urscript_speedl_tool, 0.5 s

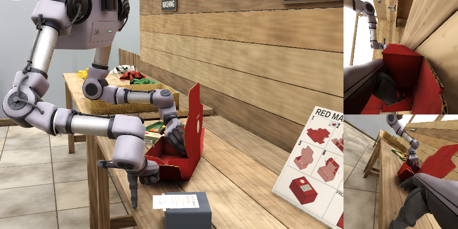R -89 494 1106, 5 98 21, 22 -21 95, 96, tips 15 -13 123, 26 105 125, 5 107 125, -11 40 66, -27 37 60. L 52 490 1485, 62 65 -43, 42 19 89, 2, tips 12 -33 125, 21 -51 126, 5 -48 124, -11 -49 121, -37 -89 109. Base. Camera 523, 0 23 97, 100 -1 0

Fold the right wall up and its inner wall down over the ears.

speedl(in_tool([0.000, 0.123, -0.029, -0.55, 0.00, 0.00]), a=5) # right
rq_move(0) # right
set_thumb([0.000, 0.000, 0.000]) # right
set_index([0.000, 0.000, 0.000]) # right
set_middle([0.000, 0.000, 0.000]) # right
set_ring([0.000, 0.000, 0.000]) # right
set_little([0.000, 0.000, 0.000]) # right
speedl(in_tool([0.000, 0.000, 0.000, 0.00, 0.00, 0.00]), a=5) # left
rq_move(255) # left
set_thumb([0.000, 0.000, 0.000]) # left
set_index([0.000, 0.000, 0.000]) # left
set_middle([0.000, 0.000, 0.000]) # left
set_ring([0.000, 0.000, 0.000]) # left
set_little([0.000, 0.000, 0.000]) # left
set_base([0.000, 0.000, 0.000])
